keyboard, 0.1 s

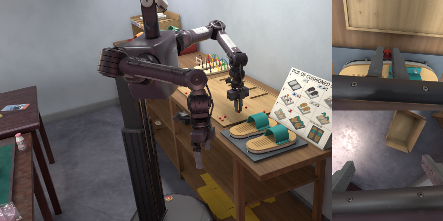R 48 688 1064, 0 100 0, 33 0 94, 110. L 292 857 1751, 0 100 0, 94 0 35, 13. Base. Camera 953, -5 42 91, 99 13 0

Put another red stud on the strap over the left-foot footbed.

L> d23 r1 s8 x5
